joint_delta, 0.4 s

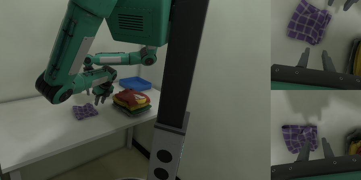R joints 8 28 -31 93 38 -91 59, 431 -235 97, -17 11 -98, -50 -87 -1, 32. L joints 28 3 -94 89 9 -78 71, 319 -146 97, 31 -13 -94, -40 -91 -1, 33. Torso joints 921. Base. Camera -182 719 603, 29 -88 -38, -93 -35 9

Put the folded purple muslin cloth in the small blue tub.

R498471515506449502605507 L463565525583458436609505
